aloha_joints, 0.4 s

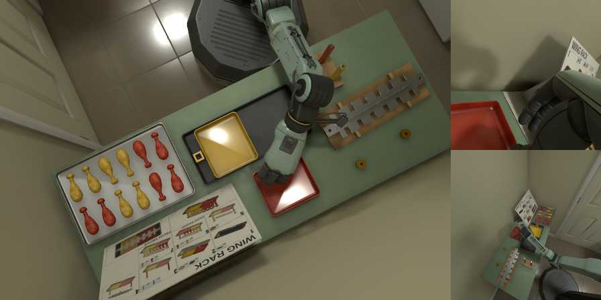R joints -32 28 96 -29 -83 29, 698 274 961, 21 -6 -98, 97 -9 22, 31, tips 19 31 148, 27 81 150, 6 81 150, -17 82 145. Torso joints 625. Base. Camera 810 174 2028, -11 -5 -99, -31 95 -1
[-0.559, 0.490, 1.680, -0.513, -1.453, 0.509, 0.27, 0.019, 0.031, 0.148, 0.027, 0.081, 0.150, 0.006, 0.081, 0.150, -0.017, 0.082, 0.145, 0.625, 0.000, 0.000, 0.000]

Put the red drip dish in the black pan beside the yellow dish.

[-0.722, 0.671, 1.287, -0.843, -1.512, 0.964, 0.27, 0.020, 0.031, 0.148, 0.027, 0.081, 0.150, 0.006, 0.081, 0.150, -0.017, 0.082, 0.145, 0.625, 0.000, 0.000, 0.000]
